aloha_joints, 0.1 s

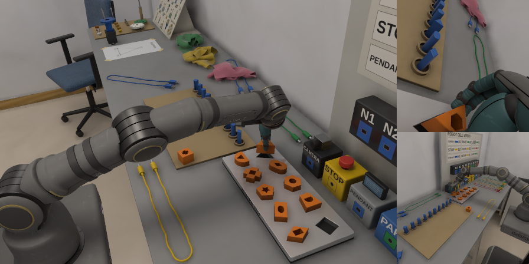R joints 13 61 33 47 3 56 -62, 653 103 64, 1 0 -100, 51 86 1, 28, tips 13 15 104, 21 55 106, 5 56 105. Torso joints 525. Base. Camera 249 -567 635, 25 79 -56, 94 -34 -7
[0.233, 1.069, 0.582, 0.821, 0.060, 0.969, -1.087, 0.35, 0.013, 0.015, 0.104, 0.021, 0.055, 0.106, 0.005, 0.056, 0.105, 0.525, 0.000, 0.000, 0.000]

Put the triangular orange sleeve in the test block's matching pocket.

[0.239, 1.059, 0.581, 0.854, 0.057, 0.939, -1.094, 0.16, 0.014, 0.028, 0.102, 0.019, 0.046, 0.103, 0.006, 0.051, 0.103, 0.525, 0.000, 0.000, 0.000]
